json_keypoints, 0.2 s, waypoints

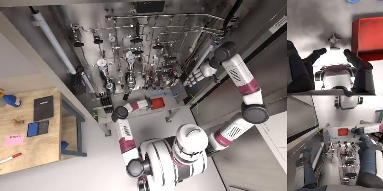R 444 -241 668, 0 0 -100, 0 100 0, 126, tips 0 -75 145, 23 74 147, 0 74 147, -23 74 147. L 569 2 35, 19 -8 -98, -16 -99 5, 46, tips 0 33 145, 23 -103 129, 0 -31 147, -23 -103 129. Camera 116 261 1299, 42 -19 -89, -24 -97 9
{"right": {"points": [443.5, -241.2, 788.4, 443.6, -314.3, 668.4, 443.6, -168.2, 668.4], "thumb": [0.0, -75.3, 145.1], "index": [23.0, 73.6, 146.7], "middle": [0.0, 73.6, 146.7], "ring": [-23.0, 73.6, 146.7]}, "left": {"points": [546.0, 11.5, 152.5, 563.8, -30.6, 36.7, 574.6, 34.6, 33.5], "thumb": [0.0, 32.6, 145.3], "index": [23.0, -102.8, 129.0], "middle": [0.0, -31.2, 147.0], "ring": [-23.0, -102.8, 129.0]}}

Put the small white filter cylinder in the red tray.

{"right": {"points": [443.7, -241.3, 788.3, 443.7, -314.4, 668.3, 443.8, -168.3, 668.3]}, "left": {"points": [545.5, 12.5, 135.5, 564.4, -23.7, 19.8, 573.9, 26.6, 16.9], "thumb": [0.0, 24.4, 145.3], "index": [23.0, -103.0, 128.9], "middle": [0.0, -22.6, 147.0], "ring": [-23.0, -103.1, 128.9]}}
